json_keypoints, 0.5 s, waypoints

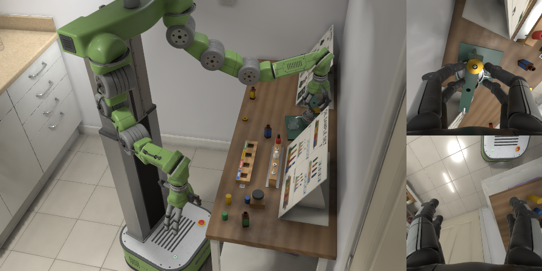R 413 -319 172, 0 0 -100, 0 100 0, 126, tips 18 -74 147, 18 74 147, -18 74 147, -18 -74 147. L 584 485 176, 0 0 -100, -77 -64 0, 34, tips 19 25 147, 18 -25 146, -18 -25 147, -18 25 147. Base. Camera 1034 -1022 1350, -44 61 -66, 84 54 -6
{"right": {"points": [413.3, -319.2, 292.0, 413.1, -392.3, 172.0, 413.1, -246.2, 172.0], "thumb": [18.4, -73.9, 146.7], "index": [18.4, 73.7, 146.7], "middle": [-18.4, 73.7, 146.7], "ring": [-18.4, -73.7, 146.7]}, "left": {"points": [584.0, 484.7, 296.4, 563.4, 467.5, 176.3, 605.0, 502.3, 176.4], "thumb": [18.6, 25.2, 146.8], "index": [18.4, -25.0, 146.4], "middle": [-18.4, -24.9, 146.6], "ring": [-18.4, 25.0, 146.6]}, "base": [0.0, 0.0, 0.000]}

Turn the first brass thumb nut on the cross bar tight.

{"right": {"index": [18.4, 73.6, 146.7], "middle": [-18.4, 73.6, 146.7], "ring": [-18.4, -73.6, 146.7]}, "left": {"points": [585.1, 485.1, 295.9, 567.9, 472.7, 175.9, 602.2, 497.7, 175.9], "thumb": [18.5, 19.2, 146.8], "index": [18.4, -18.5, 146.5], "middle": [-18.4, -18.2, 146.7], "ring": [-18.4, 18.3, 146.6]}, "base": [0.0, -0.1, 0.000]}
